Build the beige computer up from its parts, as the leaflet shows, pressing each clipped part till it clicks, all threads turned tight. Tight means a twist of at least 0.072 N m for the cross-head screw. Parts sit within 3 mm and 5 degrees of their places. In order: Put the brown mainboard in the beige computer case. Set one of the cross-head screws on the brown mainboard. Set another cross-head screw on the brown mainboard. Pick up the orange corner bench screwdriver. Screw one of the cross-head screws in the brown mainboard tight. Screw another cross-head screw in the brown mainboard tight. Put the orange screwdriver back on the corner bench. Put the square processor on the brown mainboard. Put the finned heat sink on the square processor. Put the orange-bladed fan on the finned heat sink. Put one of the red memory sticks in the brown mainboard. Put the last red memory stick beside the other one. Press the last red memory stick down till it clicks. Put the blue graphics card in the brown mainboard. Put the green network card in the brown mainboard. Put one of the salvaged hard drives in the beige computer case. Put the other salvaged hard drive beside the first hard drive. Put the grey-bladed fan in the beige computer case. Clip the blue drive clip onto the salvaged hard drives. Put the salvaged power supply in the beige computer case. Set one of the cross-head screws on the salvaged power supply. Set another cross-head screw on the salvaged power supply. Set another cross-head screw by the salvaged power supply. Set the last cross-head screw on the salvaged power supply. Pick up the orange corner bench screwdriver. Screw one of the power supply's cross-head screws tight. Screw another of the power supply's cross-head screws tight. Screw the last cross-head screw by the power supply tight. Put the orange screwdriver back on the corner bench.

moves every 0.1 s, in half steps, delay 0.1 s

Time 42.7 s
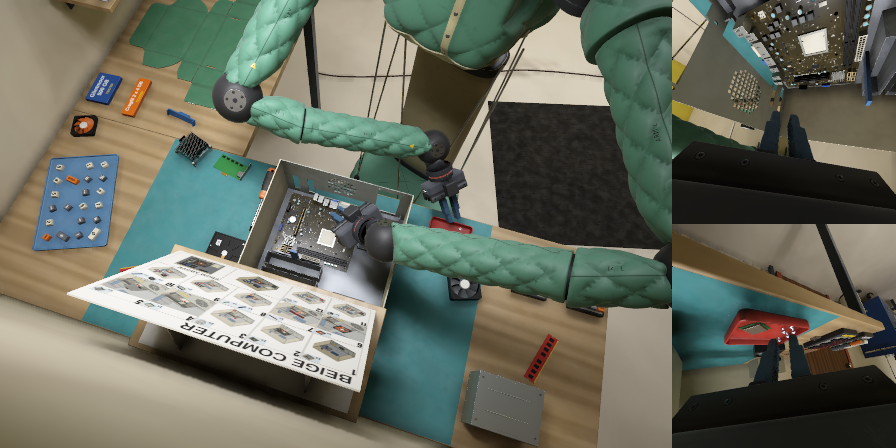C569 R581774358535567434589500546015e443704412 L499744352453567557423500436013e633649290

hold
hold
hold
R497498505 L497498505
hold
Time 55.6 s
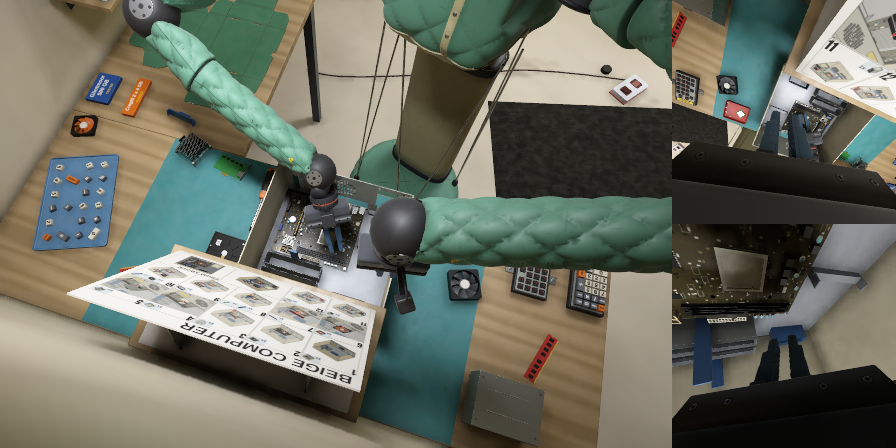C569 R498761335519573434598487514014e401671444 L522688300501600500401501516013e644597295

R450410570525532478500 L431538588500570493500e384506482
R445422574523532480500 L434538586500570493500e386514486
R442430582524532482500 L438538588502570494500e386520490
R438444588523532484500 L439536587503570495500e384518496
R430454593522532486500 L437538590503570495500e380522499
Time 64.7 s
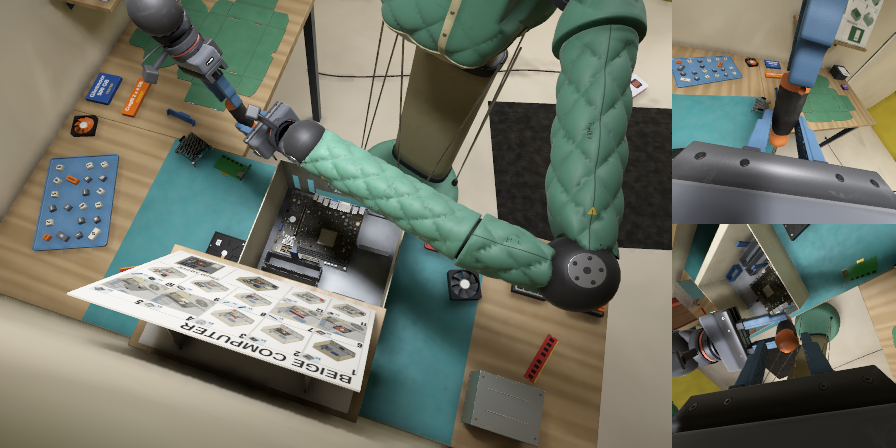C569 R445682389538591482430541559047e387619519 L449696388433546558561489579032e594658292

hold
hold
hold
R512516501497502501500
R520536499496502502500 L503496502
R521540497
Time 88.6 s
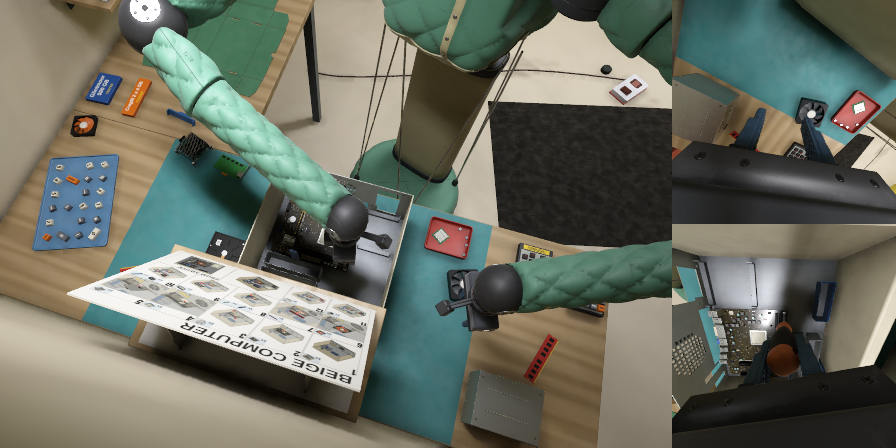C569 R505742326500600501485501401032e418646408 L571737289500600500500500600050e688637308

R500502507501612498500
R501502506500610500500
R501502506500610500500e503530502
R502502504501612498500
R502502504501612498500e507534500
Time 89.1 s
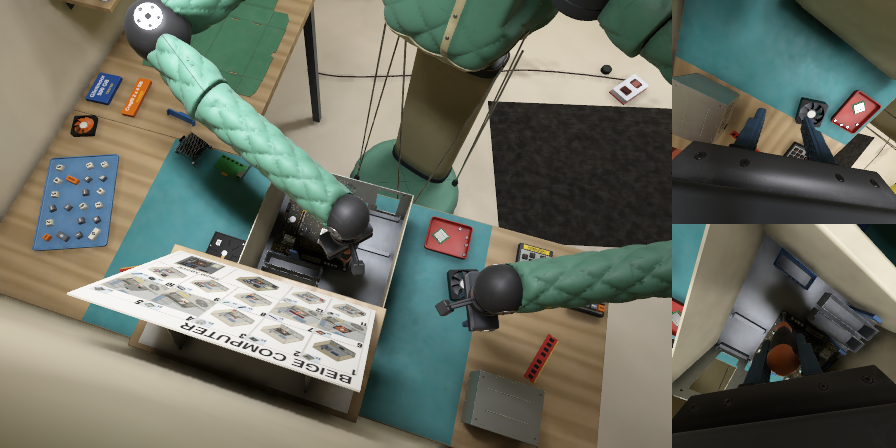C569 R505742326500600500408500460032e417652410 L571737289500600500500500600050e688637308

R502502504500612500500
R502502504499612497500e505534503
R502502504499610497500
R502502504499612497500
R502502501499614497500e507538504
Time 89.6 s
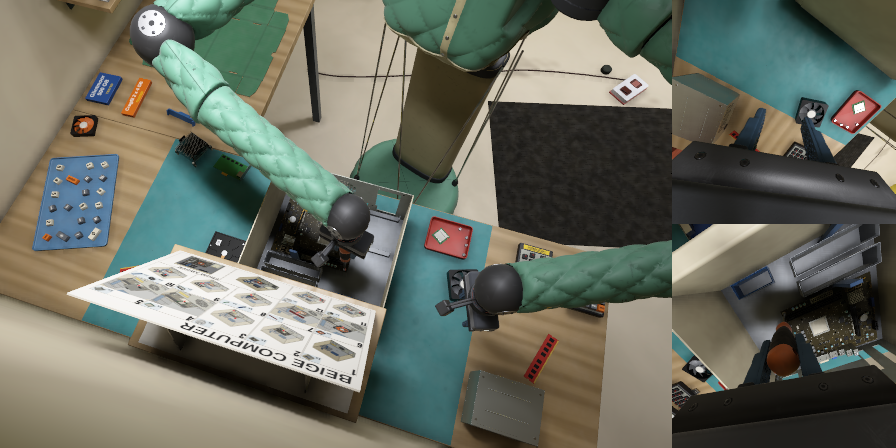C569 R505743326500600499417500556032e417658412 L571737289500600500500500600050e688637308

R502502501499614497500
R502502501499616497500
R502502501498616499500e511546505
R499502502499610497500
R499502502499572497500e508528503
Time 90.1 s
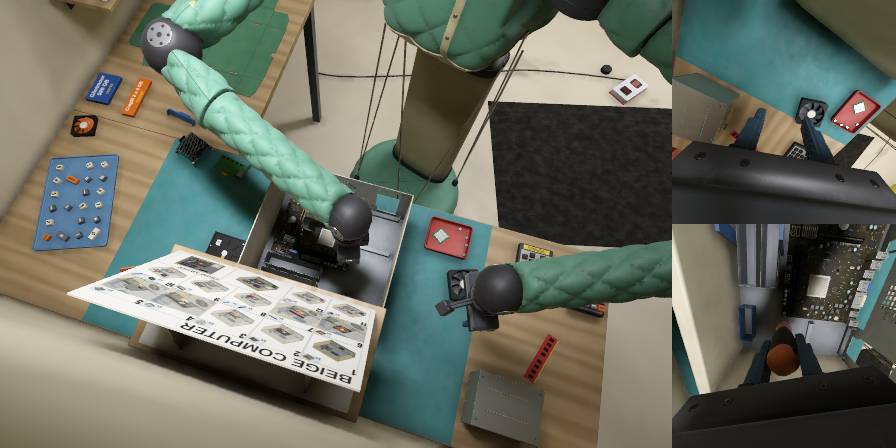C569 R506743325499600500507501600032e418667414 L571737289500600500500500600050e688637308

hold
hold
R501502503498500499500
R501500503498498499500
R501494503498488499500
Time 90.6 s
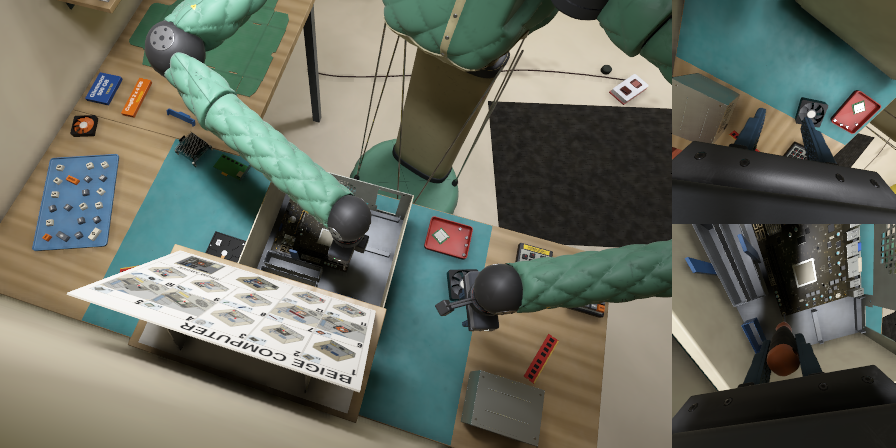C569 R505743325499600500537501593032e418669415 L571737289500600500500500600050e688637308

R502488504498472499500
R501486506498438499500
R500490507498406499500e501472488
R498494506500392500500e500464486
R499496504500388500500
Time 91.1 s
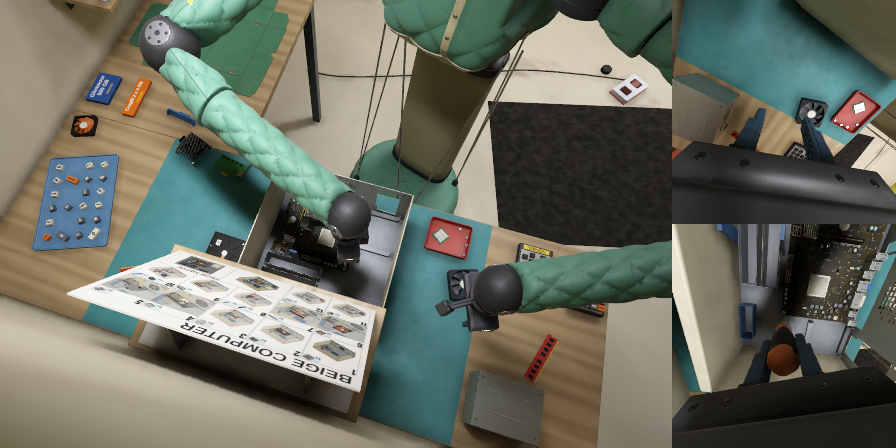C569 R506741326500600499485501599032e417665415 L571737289500600500500500600050e688637308

R499496504500388500500
R499496504500386500500e506474485
R497496505502388501500
R497496505502384501500
R497498505500388500500e507480486
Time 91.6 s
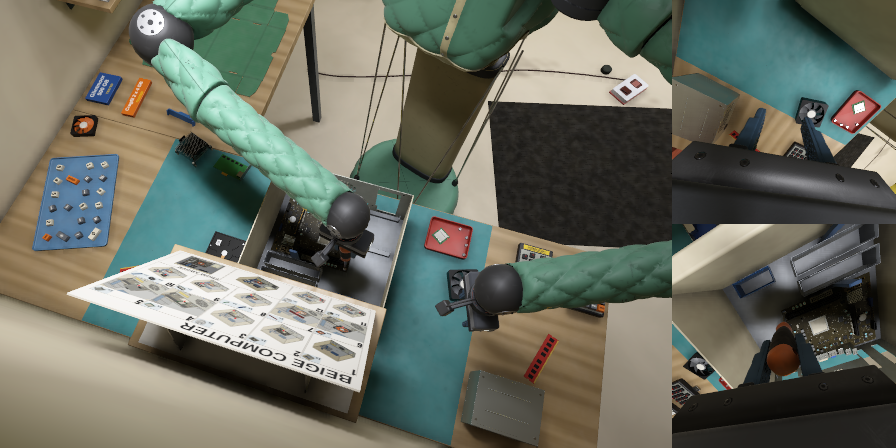C569 R505741326500600500407500538032e417657412 L571737289500600500500500600050e688637308

R498496503500388500500
R498496503500384500500e508476484
R498496503500386500500
R496494502500384500500
R499498502500386500500e510484485
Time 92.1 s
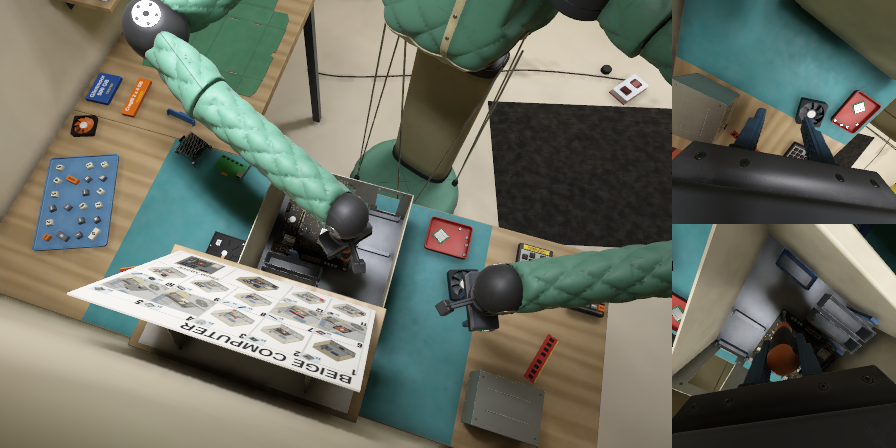C569 R505741326500600501420501440032e417650410 L571737289500600500500500600050e688637308

R499496502500386500500
R499496502500386500500
R499496502500386500500e514488483
R500496500500384500500
R500496500500386500500e514488483
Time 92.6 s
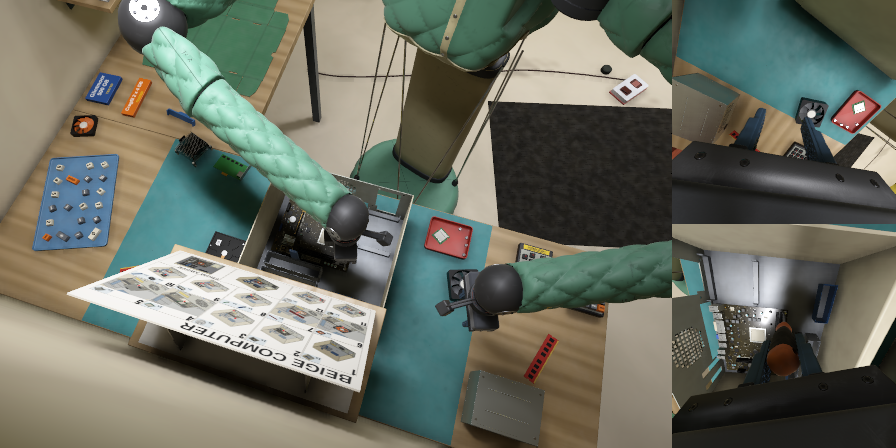C569 R504741325500600501511501401032e418645408 L571736289500600500500500600050e688637308

R499498502500386500500
R500496500498388499500e512490486
R502496501498386499500
R502496501500390500500e513490485
R501496503500428500500
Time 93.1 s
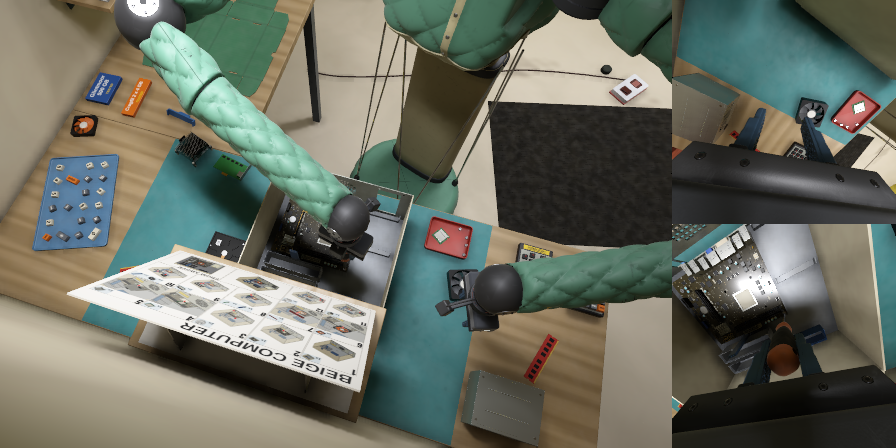C569 R505741325499600500591501459032e419640407 L571737289500600500500500600050e688636308

R501496503500470500500
hold
hold
hold
R501500503
R501506503
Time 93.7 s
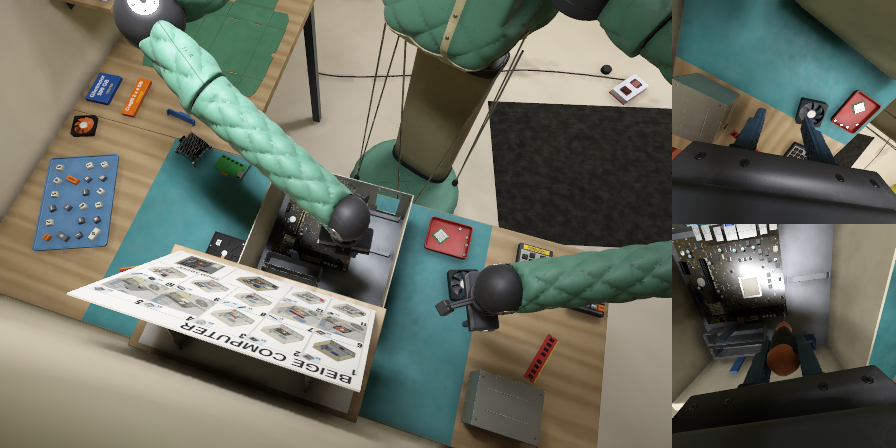C569 R505741325499600500598501481032e419639406 L571737289500600500500500600050e688637308

R499508504497508501500
R498504503497544501500
R498504503500584500500e505520496
R498502503500606500500
R497502505500610500500
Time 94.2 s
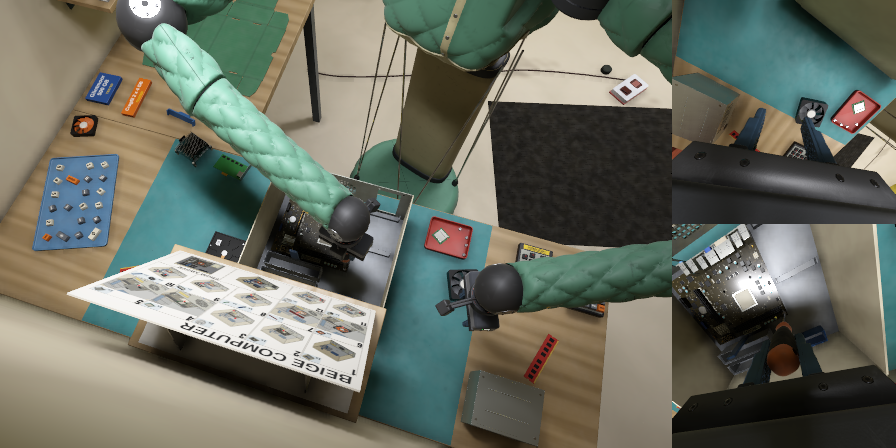C569 R505743325499600500583501444032e419641406 L571737289500600500500500600050e688637308

R498502506500614500500e502526501
R498502506500612500500
R498502506500610500500
R498502506500612500500e504532501
R500502507500614500500
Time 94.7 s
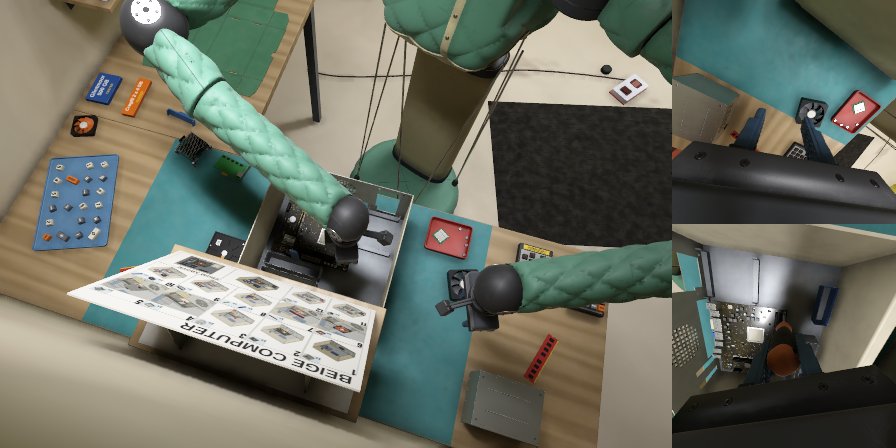C569 R504743325499600501496501400032e418646408 L571737289500600500500500600050e688637308

R501502506500612500500e506530499
R501502506500610500500
R501502506501614498500e503530502
R501502506501614498500
R502502504500612500500
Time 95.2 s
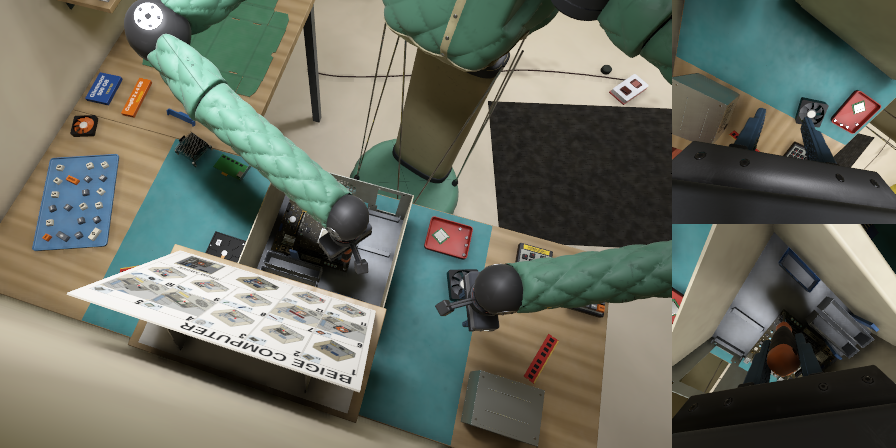C569 R505743326500600500413500451032e417652410 L571737289500600500500500600050e688637308

R502502504500612500500e506534502
R502502504501612498500
R502502504499610497500e504534505
R502502504499612497500
R502502501499616497500
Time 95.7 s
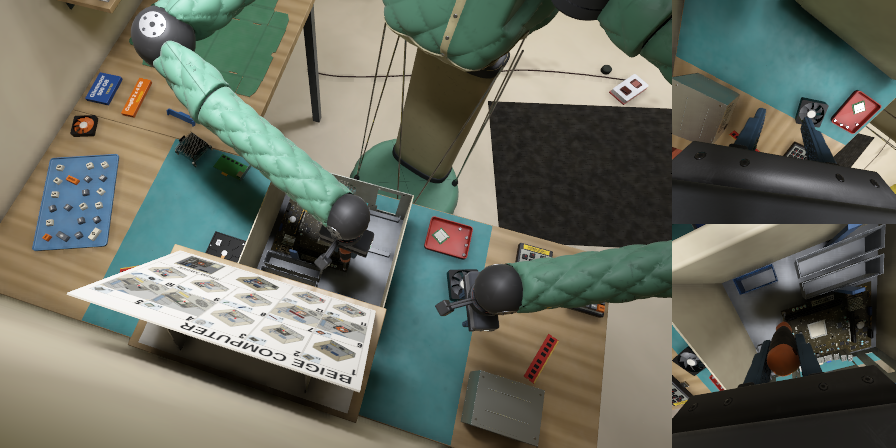C569 R505743326500600500412500548032e417658412 L571737289500600500500500600050e688637308

R502502501499618497500e509542504
R502502501499616497500
R502502501498618499500e509540504
R499502502499616497500
R499502502499608497500e510542507
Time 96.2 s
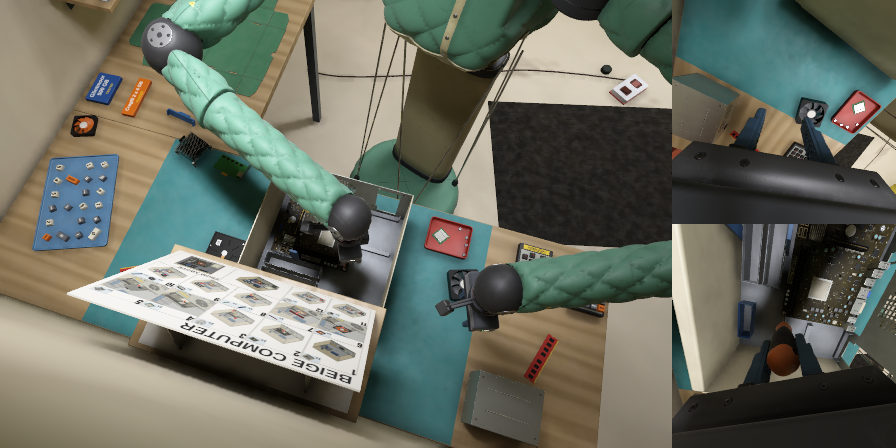C569 R506743325499600500498500600032e418667414 L571737289500600500500500600050e688637308

R499502502498568499500
R501502503498526499500
hold
hold
R501494503498490499500
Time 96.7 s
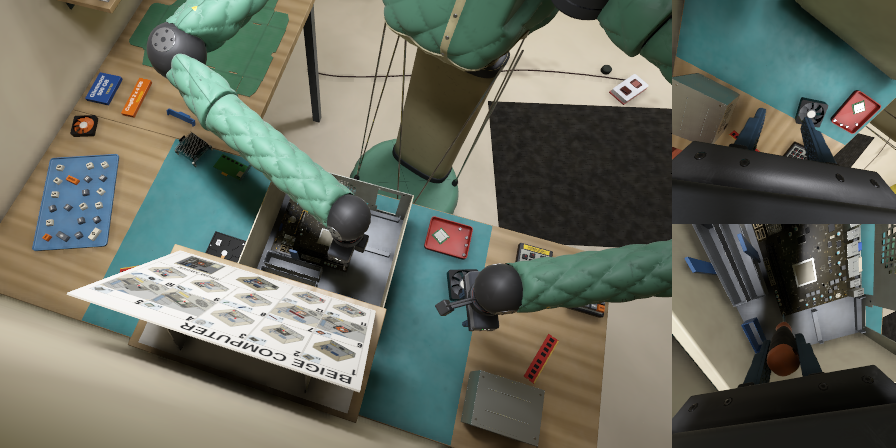C569 R505743325500600499537501593032e418671416 L571737289500600500500500600050e688637308

R501488503498472499500
R502486504499436497500e501478488
R501490506498404499500e500468486
R500494507500390500500e504470483
R498494506500386500500
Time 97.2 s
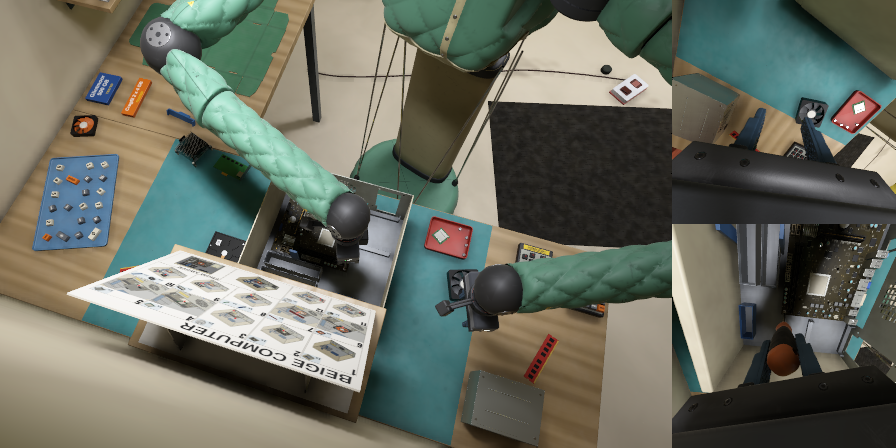C569 R506742325501600499485501599032e417667415 L571737289500600500500500600050e688637308

R499496504500388500500e507474483
R497498505500388500500
R498496503500384500500e507474483
R498496506500386500500
R498494503500384500500e507472483
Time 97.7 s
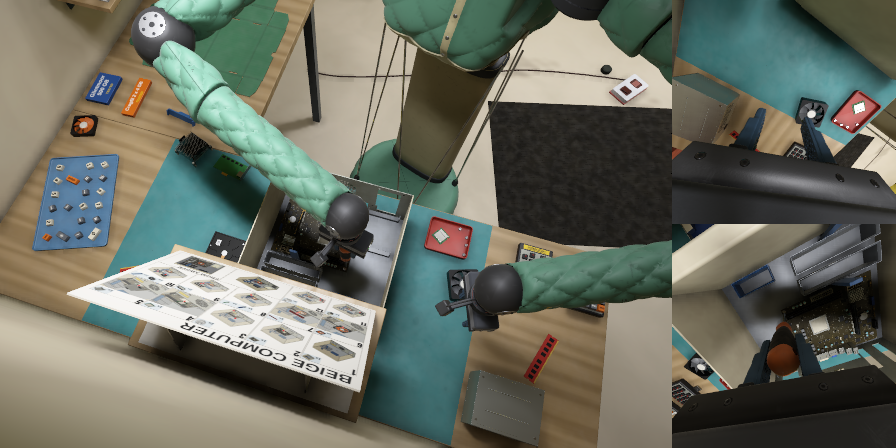C569 R505741326501600500408501538032e417659413 L571737289500600500500500600050e688637308

R497498505500386500500
R496496502499386502500
R498498503500384500500e512482482
R499496502500386500500
R497494501500384500500e512480482
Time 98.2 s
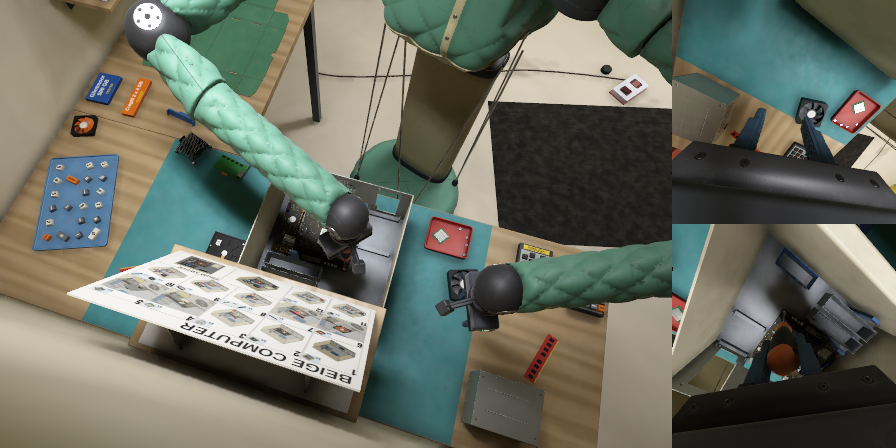C569 R505741326500600501420501440032e417652411 L571736289500600500500500600050e688637308

R498498503500384500500
R499496502500388500500e511482483
R499496502500386500500
R500494500500386500500e510482485
R500496500498384499500
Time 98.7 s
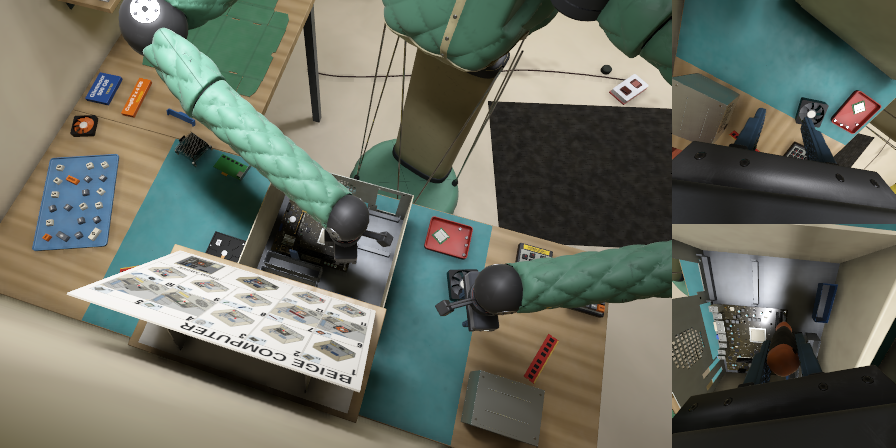C569 R504741326499600501512501401032e418646408 L571737289500600500500500600050e688637308

R500496500498386499500e512490486
R501498503500388500500
R502496501499388502500e512492486
R502498501500390500500
R502496501500428500500e511496488
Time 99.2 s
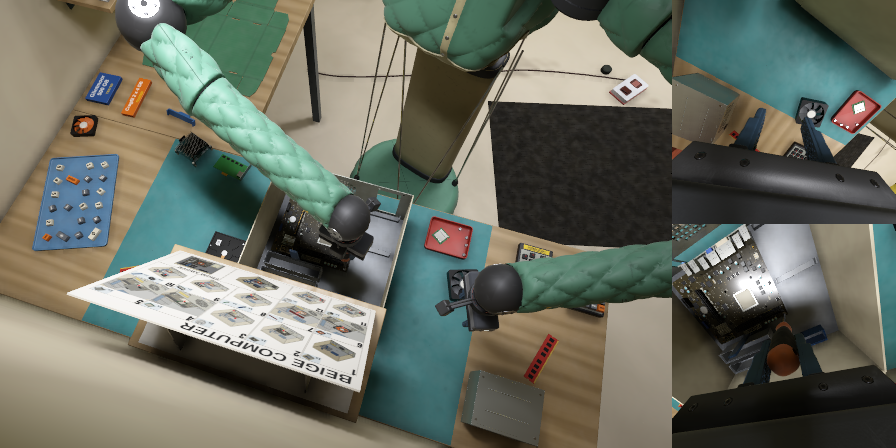C569 R505741325499600500592501460032e419641407 L571737289500600500500500600050e688637308

R501496503
R499496504498496499500
hold
R499496504500500500500
R501496503
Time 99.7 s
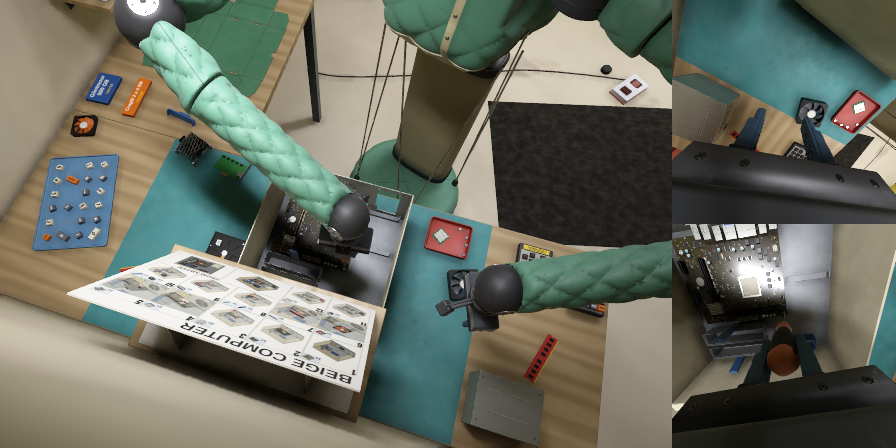C569 R505741325499600499598501481032e419640407 L571737289500600500500500600050e688637308

R501498503
R501500503
R499504502
R498506503500504500500
R499506504500540500500
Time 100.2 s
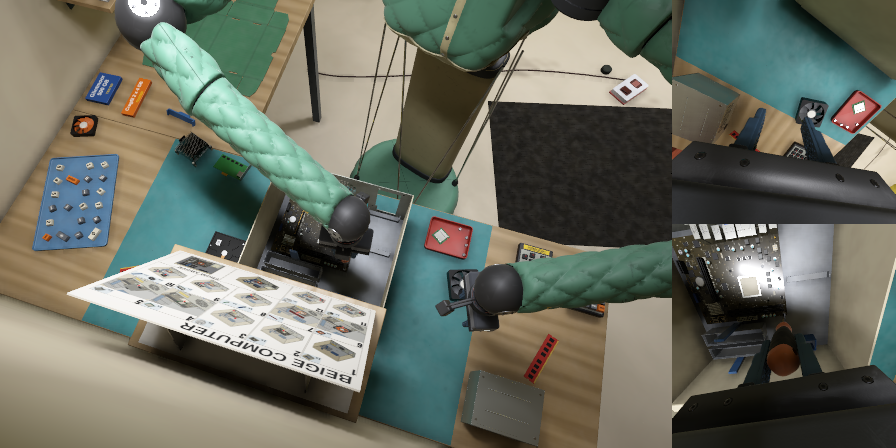C569 R505742325499600500598501480032e419640406 L571737289500600500500500600050e688637308

R498502503500582500500e505518496
R497502505500604500500
R498502506500608500500
R498502506500610500500e502526501
R498502506500612500500
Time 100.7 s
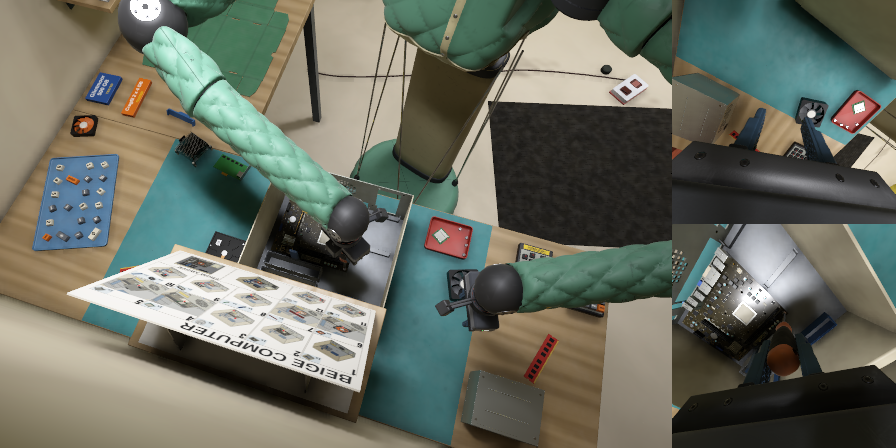C569 R505743325499600500557501418032e419644407 L571737289500600500500500600050e688637308

R498502506500614500500
R500502507500614500500e504532501
R500502507500612500500
R501502506500608500500e504530501
R499502504501572498500
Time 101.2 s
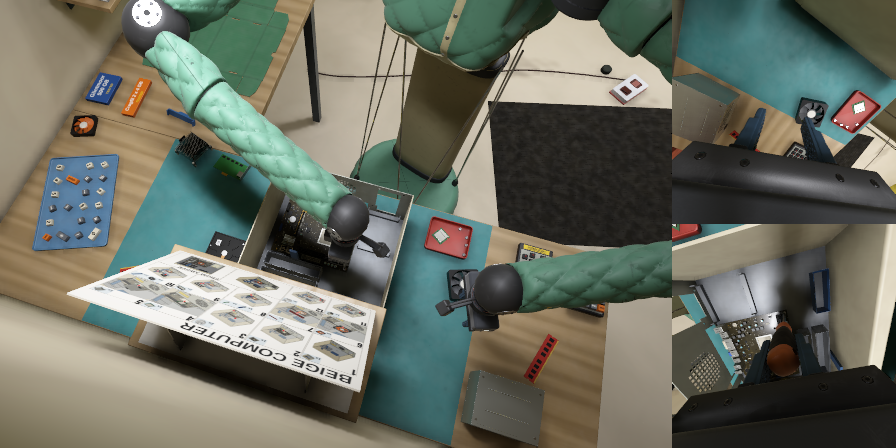C569 R505743326499600500462500407032e418649409 L571737289500600500500500600050e688637308

R499502504501530498500
hold
hold
R501502506500532500500
R501502506500558500500e508520496
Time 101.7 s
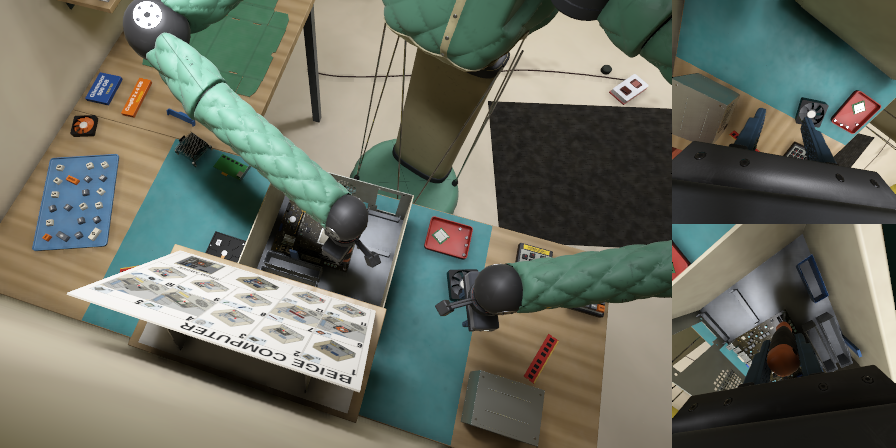C569 R504743326500600500441500419032e417651410 L571737289500600500500500600050e688637308

R501502506500572500500
R501502506501570498500
R499502504501546498500
hold
hold
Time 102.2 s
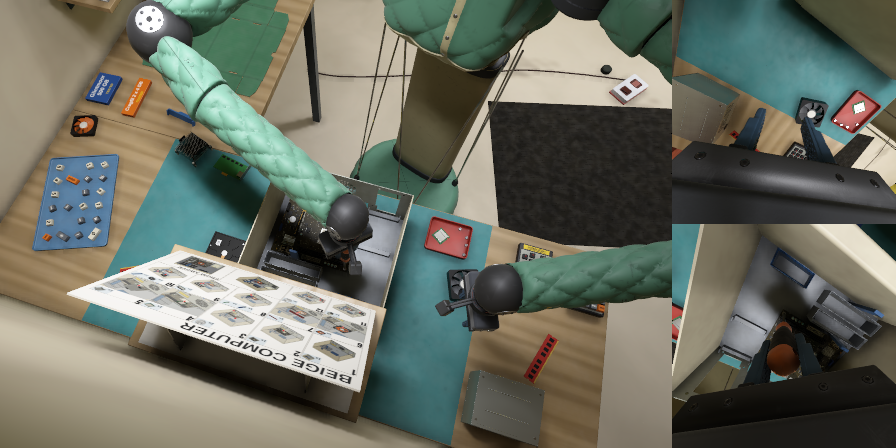C569 R505743326500600500410500457032e417654411 L571737289500600500500500600050e688637308

hold
R501502506500532500500e506508494
R502502504500560500500
R502502504501572498500
R502502504501568498500
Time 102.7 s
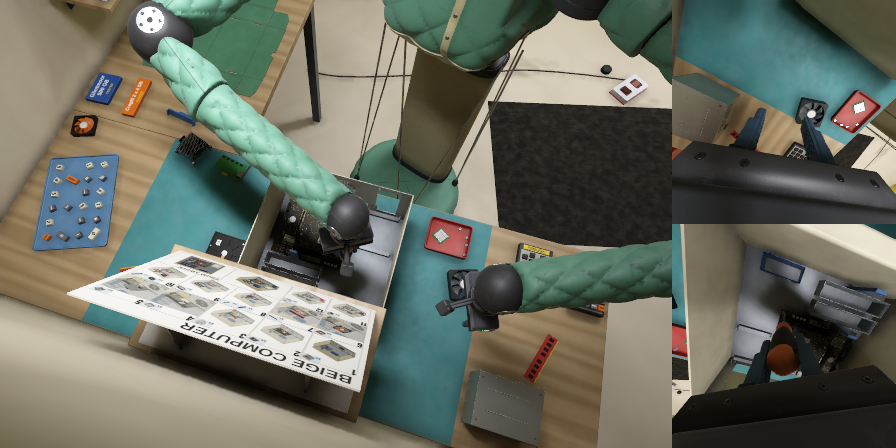C569 R505743326500600500402500482032e417655412 L571737289500600500500500600050e688637308

R501502506501546498500
R499502504501520498500
hold
hold
R499502504501480498500e506496492
